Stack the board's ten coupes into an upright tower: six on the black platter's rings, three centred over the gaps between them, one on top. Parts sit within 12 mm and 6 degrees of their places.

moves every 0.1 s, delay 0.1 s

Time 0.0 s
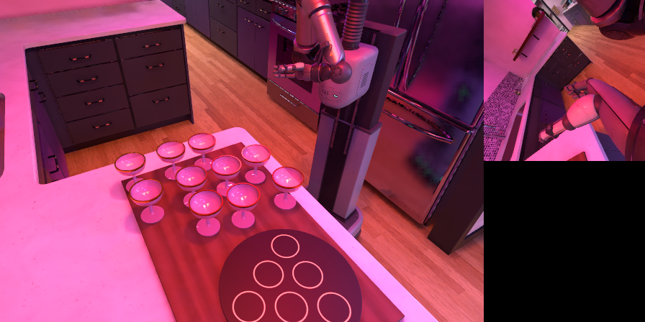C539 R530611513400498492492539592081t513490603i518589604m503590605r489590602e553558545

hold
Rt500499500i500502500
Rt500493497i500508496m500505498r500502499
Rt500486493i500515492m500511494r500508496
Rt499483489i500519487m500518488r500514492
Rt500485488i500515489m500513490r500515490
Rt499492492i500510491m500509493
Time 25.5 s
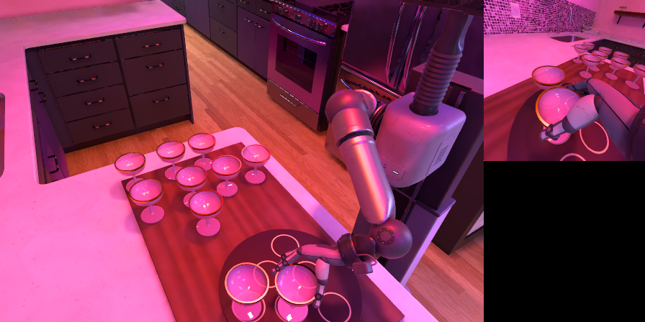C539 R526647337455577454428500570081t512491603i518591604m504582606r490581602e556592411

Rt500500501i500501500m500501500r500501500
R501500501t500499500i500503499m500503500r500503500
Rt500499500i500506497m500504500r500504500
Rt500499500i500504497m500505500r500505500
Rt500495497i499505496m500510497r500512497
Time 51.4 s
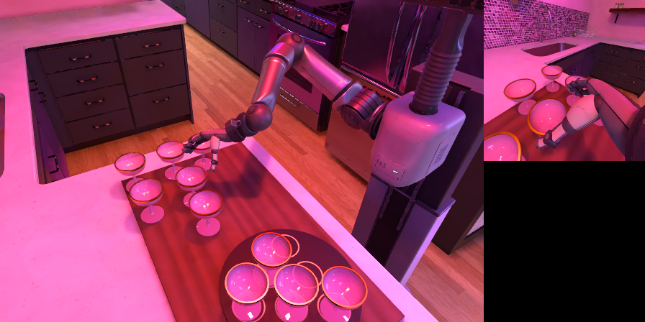C539 R470637424451571449428500570081t513481599i517597599m504598600r489598597e536588497

R487533484e484507476
R488532485
R492524490
R495517494t500505502i500497502m500497502r500496502
R498509496t500508504m500496503r500495503
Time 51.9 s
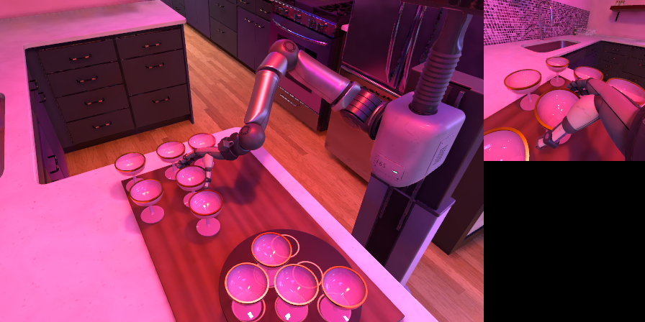C539 R465649419450571450429500570081t513481599i517597600m504597600r489598597e531590488

Rt500506503i500496502
R500501498t500505503i500496503m500496503r500496503
Rt500501500m500495502r500496502
Ri500501499m500495502r500495502
Ri500500499m500494501r500494501
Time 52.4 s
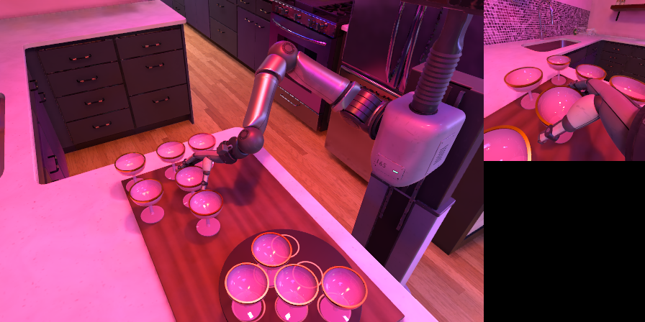C539 R464650418450570450429500570081t513487602i518595602m504591605r490591602e529590487

hold
Rm500495500r500495500
Rm500495500r500496500
Rm500495500r500496500
Rm500495500r500495500
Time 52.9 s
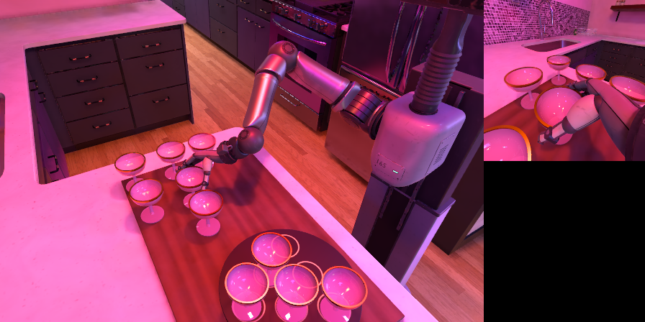C539 R464650418450570450429500570081t513487602i518594602m504583605r490583602e529590487

Rm500499500r500495500
Rt500511503i499489504m500497500r500499500
Rt500523504i499483505m500494500
Rt500533503i499478505m500490500
hold
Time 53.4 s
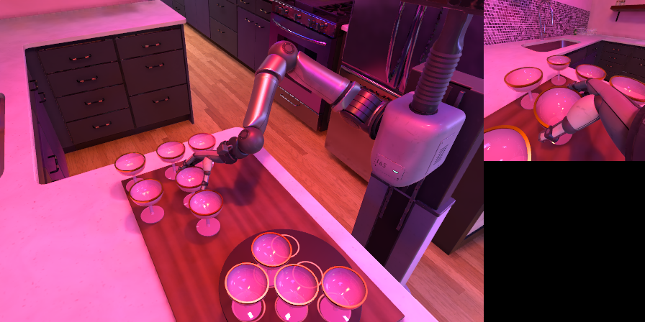C539 R464650418450570450429499570081t513490603i519592603m504581605r490580602e529590487

R502495500t501529502
R504486502t501527502m500490500
R512475501
R526466499500499500500
R542465494500498500500
R554470489500497500500
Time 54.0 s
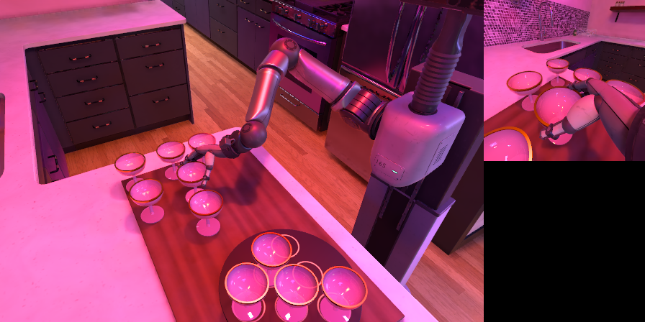C539 R469643418450571449428500570081t513492603i519592603m503582605r490581602e533587490

R561478483500497500500
R563484479500497500500
R564488474500496500500
R563490471
R563492468500496500500
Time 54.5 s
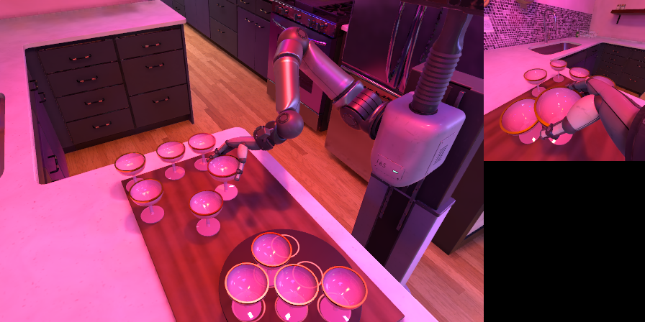C539 R490635412452570447426500567081t513492603i519592603m503582605r490581602e537580489

R561493465500496500500
R559494462501496500500e510479454
R557495459501497500500
R556496456500496499500
R554497454500496499500
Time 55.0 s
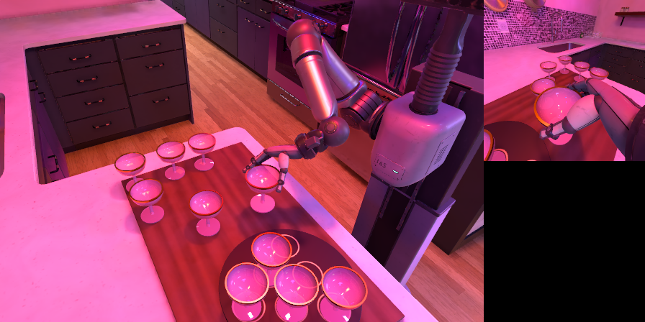C539 R514632398454570445423499564081t513492603i519592603m503582605r490581602e541571472

R551498451500496499500
R548500449500496500500
R543505447t500526502i498479505m501489500
R536511446500497500500
R526517452
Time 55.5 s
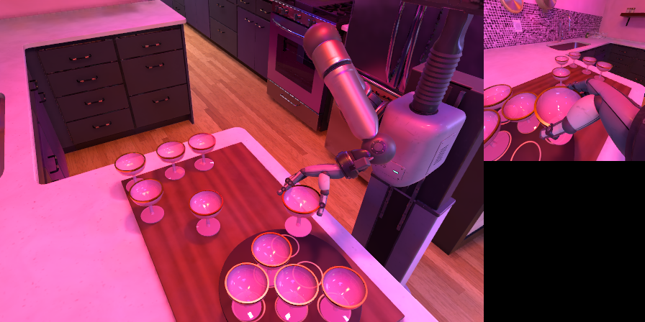C539 R536633376457571443420499560081t513492603i518592603m503582606r490581602e550568443

R515520461
R507518475
R503511487499499500500
hold
hold
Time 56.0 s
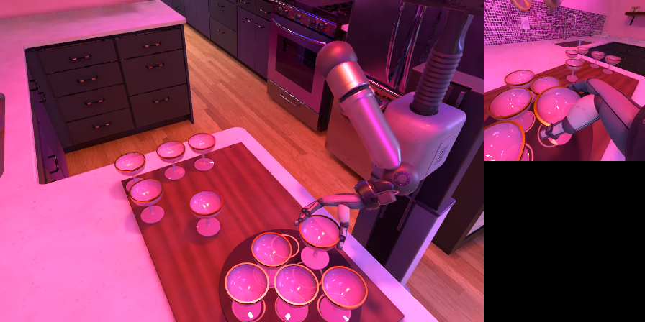C539 R541639363459571443419500558081t513492603i518592603m503582606r490581602e553572432

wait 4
R500499501
hold
hold
R500500500
hold
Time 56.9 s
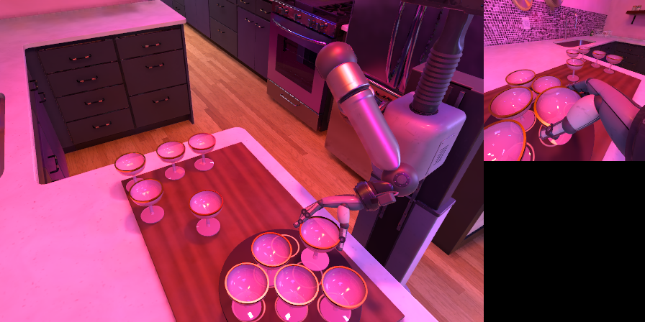C539 R541639363459570442419500558081t513492603i518592603m503582606r490581602e553572432

hold
R498503495t499525502
R495507490
R493512487
R494514488
R496515492
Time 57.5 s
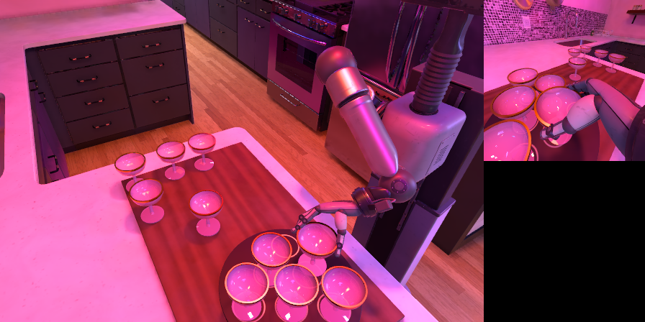C539 R539643359459571442419500558081t512492603i518592603m503582606r490581602e553574429

R498514495
R500512498
R500510499
R501507500
R501505500t500519502i499484504m501492500
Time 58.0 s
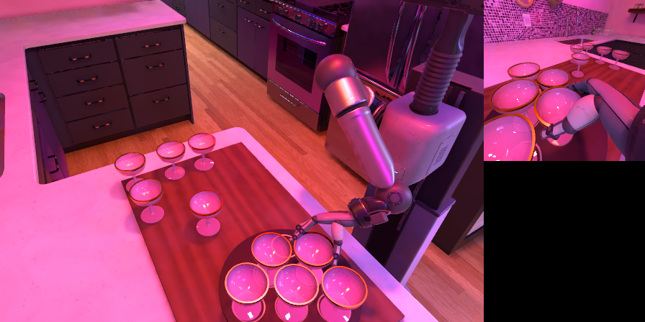C539 R538647358459571442419500558081t512492603i518592603m503582606r490581602e552577426

Rt500506501i499495502m500497500
Rt500499500i500501500m500501500r500501500
R500500500t500498500i500502499m500502500r500503500
Rt499496499i500503498m500503500r500504500
Rt499498499i500506496m500504500r500505500
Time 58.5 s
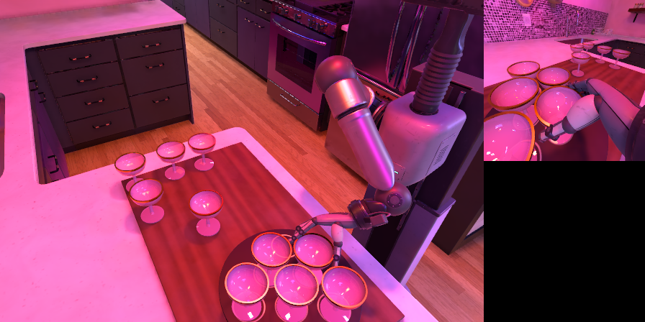C539 R538648358459570442419500558081t512487602i518595602m503585606r490583602e552577426

Rt500493496i499508494m500510497r500512497
Rt500494497i499507494
Rt500496498i500503497
R502494503t500501500i500497501
R503485508t500503501i500494503
